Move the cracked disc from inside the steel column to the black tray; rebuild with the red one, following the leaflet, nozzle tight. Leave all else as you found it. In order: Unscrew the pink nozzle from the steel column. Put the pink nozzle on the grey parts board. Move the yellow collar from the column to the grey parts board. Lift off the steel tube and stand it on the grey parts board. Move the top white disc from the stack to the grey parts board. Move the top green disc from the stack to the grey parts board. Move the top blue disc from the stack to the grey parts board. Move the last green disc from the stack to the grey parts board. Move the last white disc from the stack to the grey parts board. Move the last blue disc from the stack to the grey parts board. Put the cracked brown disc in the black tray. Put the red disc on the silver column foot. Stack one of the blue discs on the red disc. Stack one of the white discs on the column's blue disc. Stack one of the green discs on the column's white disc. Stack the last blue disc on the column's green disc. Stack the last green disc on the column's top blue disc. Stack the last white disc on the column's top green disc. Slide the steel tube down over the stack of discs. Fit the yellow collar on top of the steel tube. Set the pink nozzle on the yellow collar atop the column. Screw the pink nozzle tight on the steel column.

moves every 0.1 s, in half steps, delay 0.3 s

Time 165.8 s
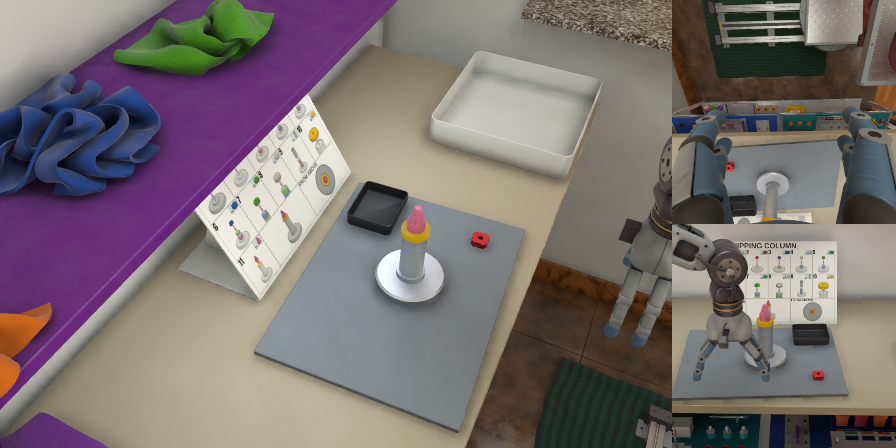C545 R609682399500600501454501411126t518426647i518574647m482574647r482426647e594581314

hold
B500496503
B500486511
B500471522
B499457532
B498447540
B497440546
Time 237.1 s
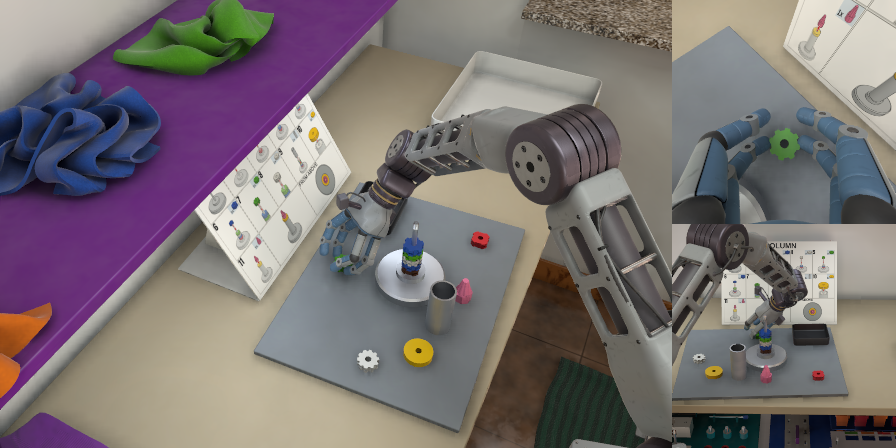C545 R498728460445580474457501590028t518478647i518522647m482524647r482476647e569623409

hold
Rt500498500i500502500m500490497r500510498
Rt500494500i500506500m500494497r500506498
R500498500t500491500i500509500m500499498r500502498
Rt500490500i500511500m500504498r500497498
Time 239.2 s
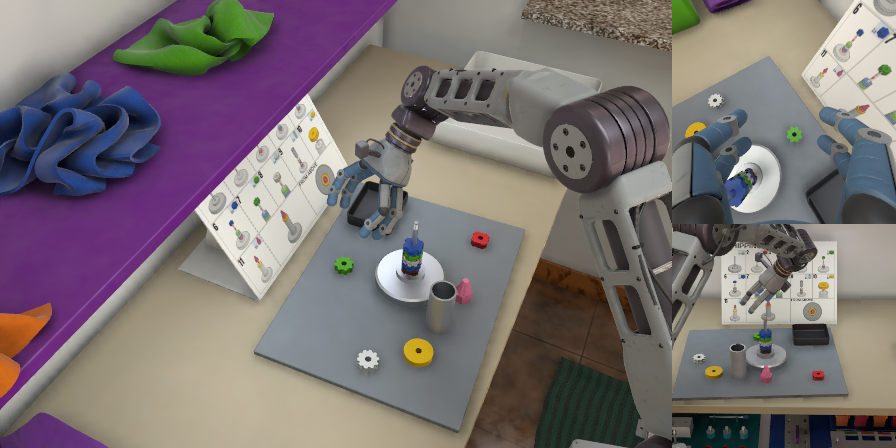C545 R508694457451580465441499580080t518451647i518548647m482549647r482452646e577611401

R557480484498464501500
R558482486498462501500
R555488486499464498500
R540504488499474498500
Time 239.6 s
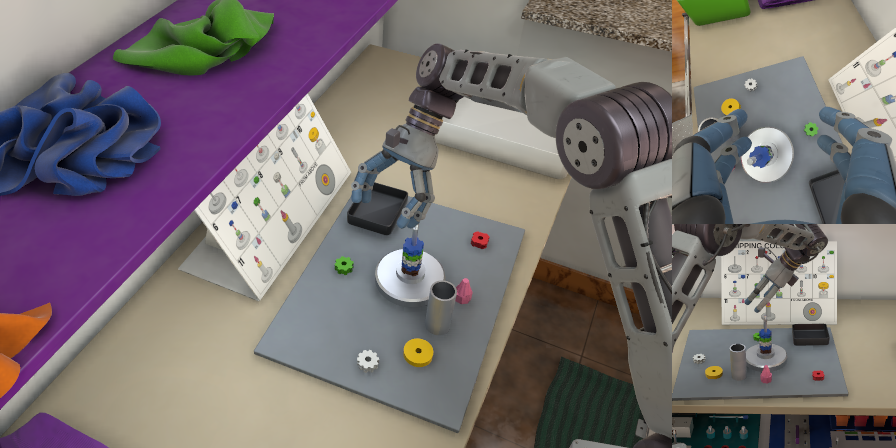C545 R521687453462580453422500562080t518451647i518548647m482549647r482452646e581610401

R525518492500484500500
R510518497
hold
R500502500
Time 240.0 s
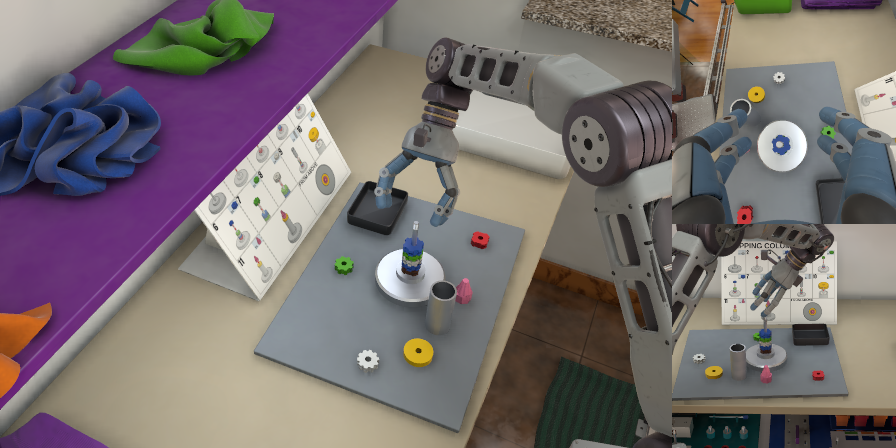C545 R531686451473580446410500544080t518451647i518548647m482549647r482452646e583609401

hold
R500500500
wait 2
R500524500t500504500i500497500m500497500r500504500
R500550500t500508500i500494500m500494500r500507500
R500572500t500510500i500491500m500491500r500510500
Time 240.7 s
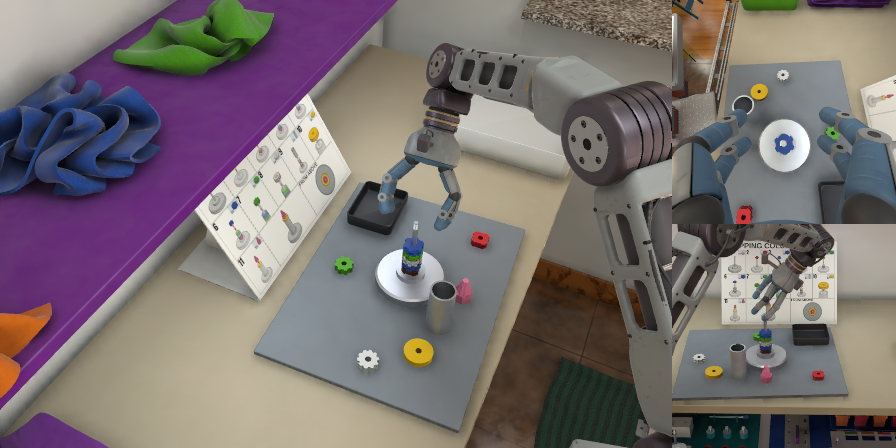C545 R532688450474580445409500542080t518451647i518548647m482549647r482452646e583610402

R502576499t500510500i500489500m500489500r500511500
R500562500t500509500i500488500m500488500r500512500
R502540499t500510500i500488500m500488500r500512500
R500520500t500510500i500488500m500488500r500512500
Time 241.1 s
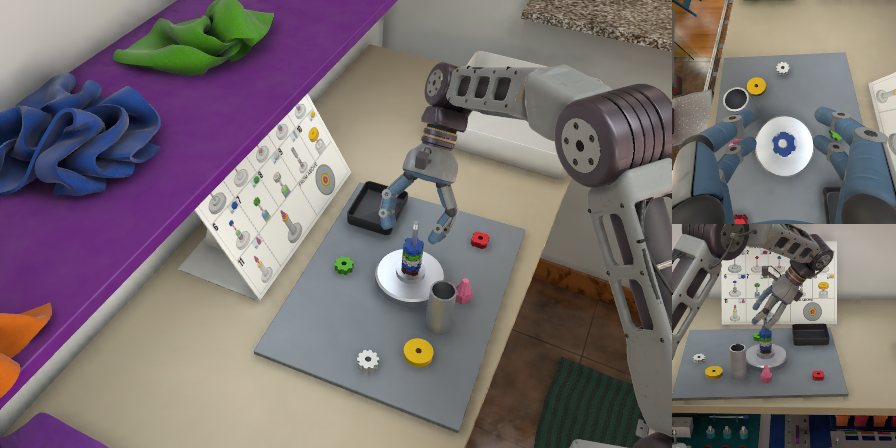C545 R532699450474579445409500542065t518460647i518541647m482542647r482459646e582612404

Rt500504500i500498500m500496500r500503500
Rt500509498i500488497m500488497r500511497
R500500500t500519494i500474491m500474491r500525491
Rt500527489i500462482m500463483r500537483
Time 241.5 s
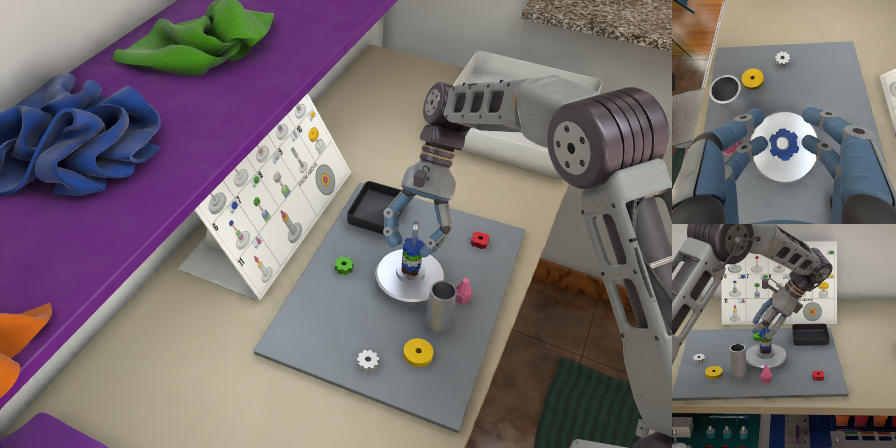C545 R532706450474579445409500542039t518472647i518527647m482528647r482473647e581615407

R500498500i500471485m500464483r500536483
R500484500t500487506i500519508m500499501r500501502
R500466500t500486506r500501502
R500444500
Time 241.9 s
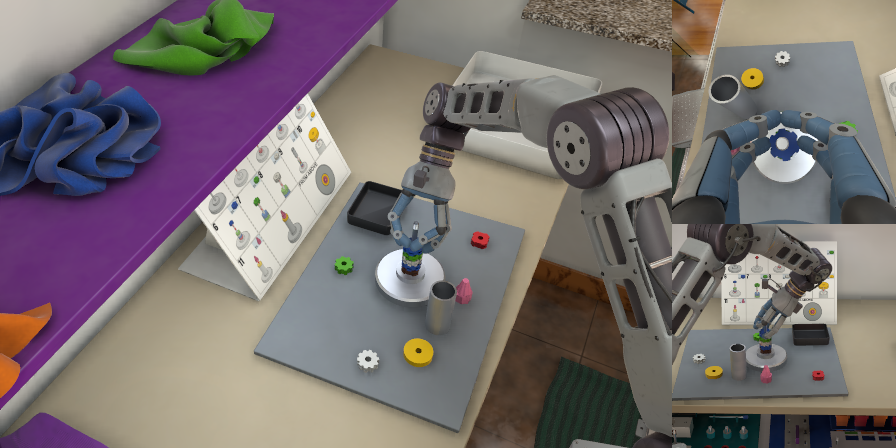C545 R532707450474580445409500542000t518492641i518502638m482523646r482476645e580615407

R498430501i500508502m500497500r500504500
R498424501r500505499
R500426500m500496499
R499424498500498500500r500506498
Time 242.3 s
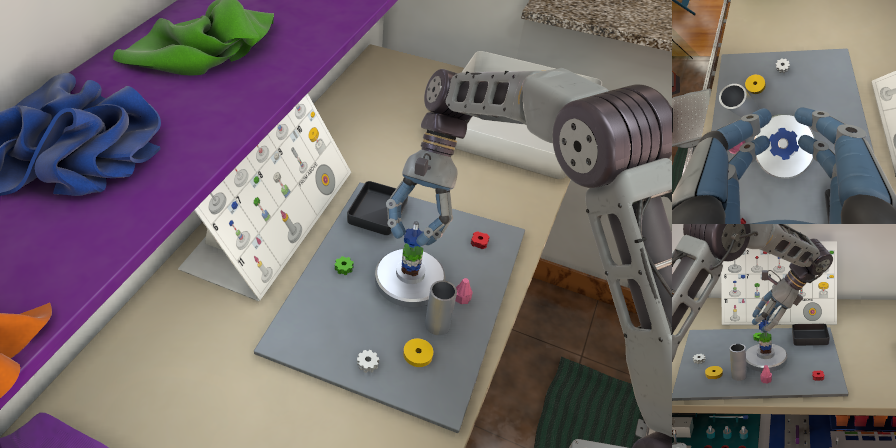C545 R532698450474580445409500542027t518478647i518521647m482525647r482474648e581613405

R494430492500496500500r500506498
R483472470499490498500m500495499r500507498
R471520449497484500500
R465556441498480501500m500493498
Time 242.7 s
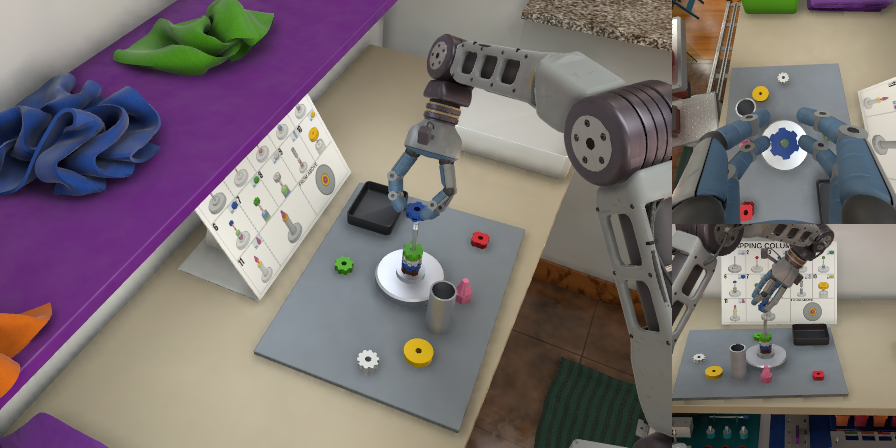C545 R532682450475580446409500542028t518478647i518522647m482525647r482475647e583609401

R466574443500482500500r500507498
R467582444500482500500
R468582446500482500500m500492498
R468582446500482500500r500508498
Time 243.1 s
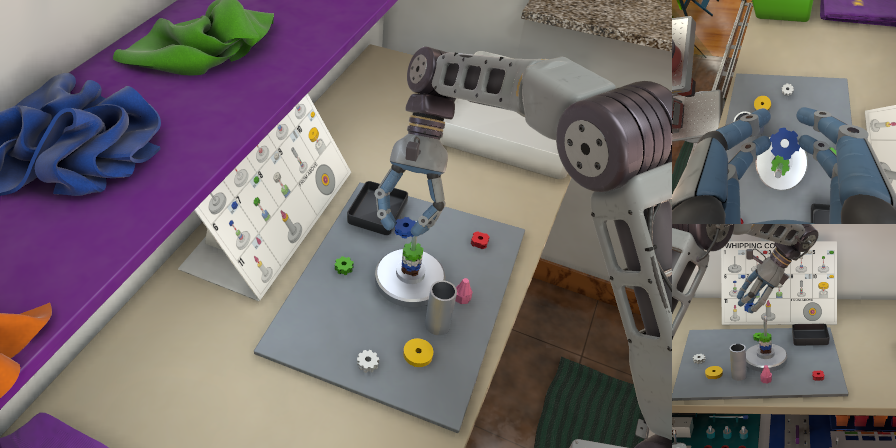C545 R526687440481579442405500531028t518478647i518522647m482525647r482476647e579607397

R468584446500482500500m500491498
R471584449501484502500m500491497
R476584458501486502500
R483582470500490500500m500490497r500509497
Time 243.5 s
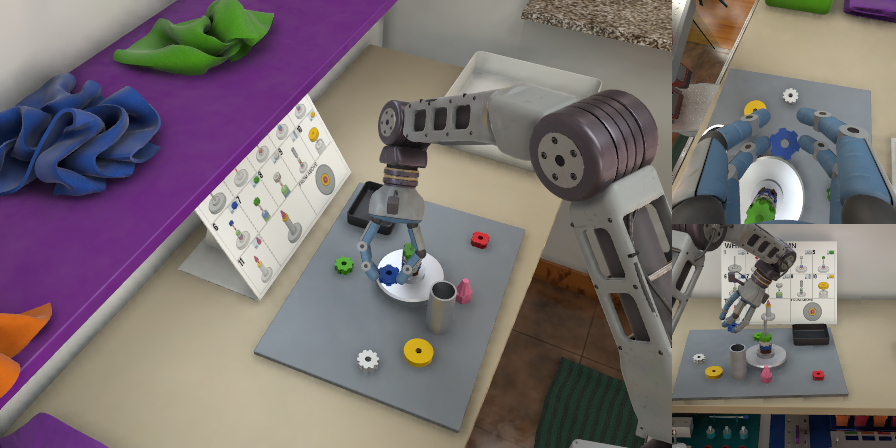C545 R519705428489579440402500518028t518478647i518522647m482525647r482476647e572610396

R490574482
R496556493m500490497
R499536498m500489497r500510497
R499518498
